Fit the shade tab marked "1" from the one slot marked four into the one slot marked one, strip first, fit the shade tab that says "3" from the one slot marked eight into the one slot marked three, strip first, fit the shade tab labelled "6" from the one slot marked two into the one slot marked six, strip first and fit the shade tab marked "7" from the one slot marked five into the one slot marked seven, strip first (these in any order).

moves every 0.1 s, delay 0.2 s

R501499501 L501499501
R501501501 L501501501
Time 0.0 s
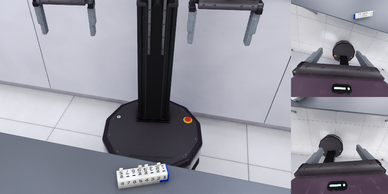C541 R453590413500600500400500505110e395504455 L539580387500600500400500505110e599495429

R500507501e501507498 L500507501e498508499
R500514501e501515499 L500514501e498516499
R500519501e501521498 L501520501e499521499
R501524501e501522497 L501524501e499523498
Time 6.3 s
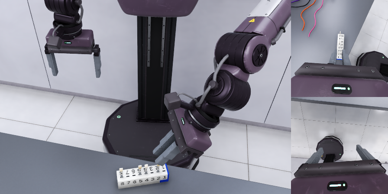C541 R453623413500600500400500505110e395536455 L507631348443582490483500599016e589548417

L500501501
L501501501
L501501501
hold
hold
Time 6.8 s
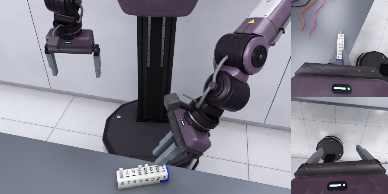C541 R453623413500600500400500505110e395536455 L507632348443582490483500599016e589548417

hold
L500505501
L500511501
L500510501
L501505501
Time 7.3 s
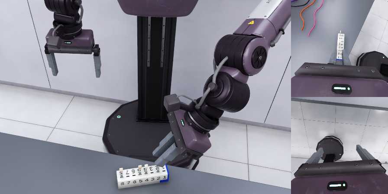C541 R453623413500600500400500505110e395536455 L507633348443582490483500599016e589549416

hold
L501500501
L500499501500500500484
hold
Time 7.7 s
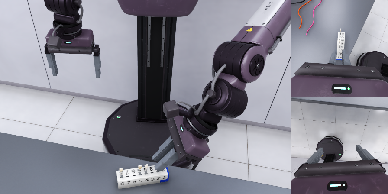C541 R453623413500600500400500505110e395536455 L507636348443582490483500598016e588551416

hold
L501499501
hold
hold
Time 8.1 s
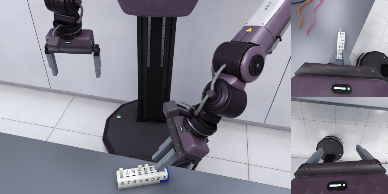C541 R453623413500600500400500505110e395536455 L507636348443582490483500599015e588551416

hold
hold
L501494501
L501489501
L501484501e497490501
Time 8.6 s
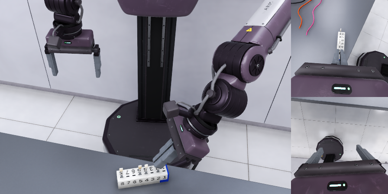C541 R453623413500600500400500505110e395536455 L507636348443582490483500599002e588551416

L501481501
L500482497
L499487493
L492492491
